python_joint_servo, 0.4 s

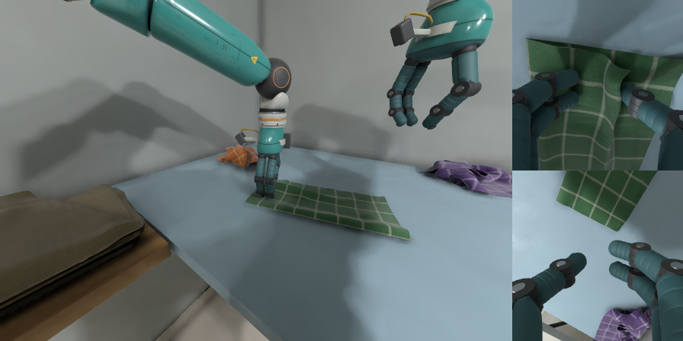R joints 107 64 -71 91 98 -95 32, 539 -204 148, -1 -1 -100, 94 34 -1, 21, tips 0 -19 146, 12 18 147, -12 19 147. L joints 112 34 -102 72 -76 65 48, 568 46 -22, 0 -1 -100, 99 -17 1, 36, tips 0 27 145, 12 -26 146, -12 -26 147. Torso joints 423. Base. Head 10 22. Camera 193 16 173, 91 16 -37, 17 -98 0
right.servo_j([1.870, 1.114, -1.244, 1.597, 1.714, -1.653, 0.566])
right.gripper.move(0.021)
right.move_thumb(0.000, -0.019, 0.146)
right.move_index(0.012, 0.018, 0.147)
right.move_middle(-0.012, 0.019, 0.147)
left.servo_j([1.962, 0.601, -1.778, 1.253, -1.321, 1.142, 0.831])
left.gripper.move(0.036)
left.move_thumb(0.000, 0.027, 0.145)
left.move_index(0.012, -0.026, 0.146)
left.move_middle(-0.012, -0.026, 0.147)
torso.move(0.423)
base.move(0.000, 0.000, 0.000)
head.move(0.174, 0.385)

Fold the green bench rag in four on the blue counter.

right.servo_j([1.871, 1.114, -1.244, 1.596, 1.714, -1.653, 0.566])
right.gripper.move(0.020)
right.move_index(0.012, 0.019, 0.147)
left.servo_j([1.956, 0.593, -1.779, 1.225, -1.316, 1.143, 0.857])
left.gripper.move(0.095)
left.move_thumb(0.000, 0.051, 0.145)
left.move_index(0.012, -0.061, 0.144)
left.move_middle(-0.012, -0.057, 0.145)
